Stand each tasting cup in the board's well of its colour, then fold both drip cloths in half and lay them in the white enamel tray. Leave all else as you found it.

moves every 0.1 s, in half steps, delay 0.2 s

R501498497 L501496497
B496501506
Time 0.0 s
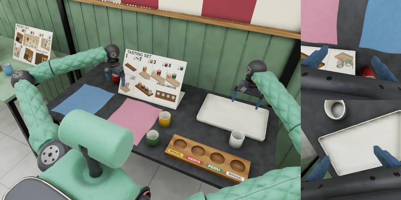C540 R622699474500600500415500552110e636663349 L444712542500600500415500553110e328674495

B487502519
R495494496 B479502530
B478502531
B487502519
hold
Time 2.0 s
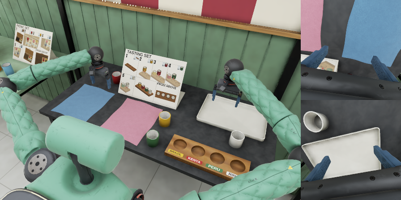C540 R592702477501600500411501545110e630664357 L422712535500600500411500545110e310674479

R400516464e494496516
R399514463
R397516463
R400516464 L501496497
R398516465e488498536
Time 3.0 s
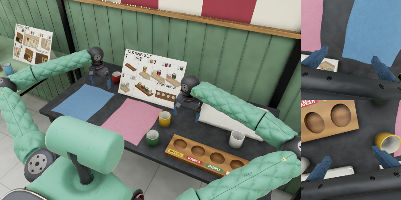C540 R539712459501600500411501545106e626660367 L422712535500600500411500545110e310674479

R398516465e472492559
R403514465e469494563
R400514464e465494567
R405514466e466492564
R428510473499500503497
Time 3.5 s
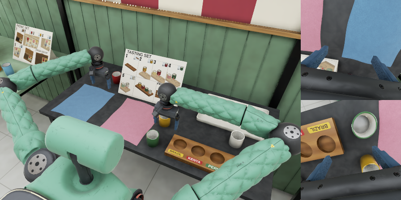C540 R513716450501600500411501545103e618656382 L422712535500600500411500545110e310674479

R449506480
R474502488
hold
hold
hold
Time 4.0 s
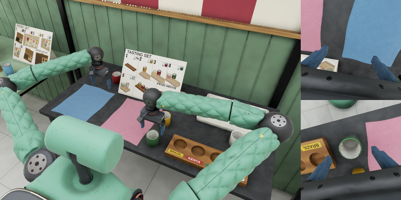C540 R501719446500600500411500545100e613654389 L422712535500600500411500545110e311674479

hold
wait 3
R500494496
hold
hold
hold
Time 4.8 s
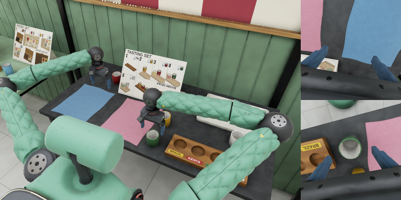C540 R501718446500600500411500545100e613654389 L422712535500600500411500545110e310674479

R503516497 L499494518502506499500
R505538497500500500492 L500492542503512497500
R504558498e503538516 L500490572505520496500
R504564498502500499488e501536517 L503488593506524495496
R501558497e501538517 L508488604507528492500
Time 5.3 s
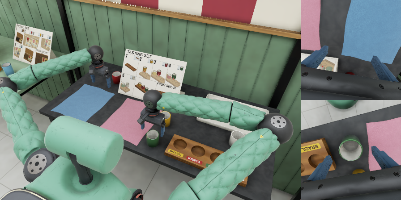C540 R501724446500600500411500545100e614658391 L422711541501600501414501550110e312674481

R501544497500500500482e503530512 L516490603507530492494
R501524497e501524511 L526490605510532493500
R501506497500500500488e499512507 L538490601510532493500
L550492594510530493500
R500496496500502500500 L558498588509530491497e583500546
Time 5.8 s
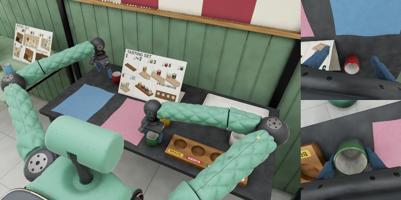C540 R501736446500600500411500545067e614663392 L426710569509599505430502572104e325673489

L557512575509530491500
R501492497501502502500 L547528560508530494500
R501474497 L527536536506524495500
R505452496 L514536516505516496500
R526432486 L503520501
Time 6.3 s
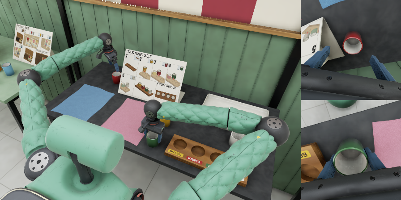C540 R502735446500600500411500546067e614662392 L439714589516598508452501588101e339675497

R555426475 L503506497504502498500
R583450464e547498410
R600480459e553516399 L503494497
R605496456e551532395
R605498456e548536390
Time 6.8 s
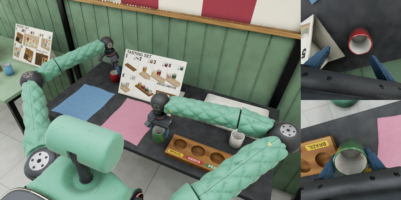C540 R515722441499600500411499546067e624659372 L440718590519598509457500590101e338676497

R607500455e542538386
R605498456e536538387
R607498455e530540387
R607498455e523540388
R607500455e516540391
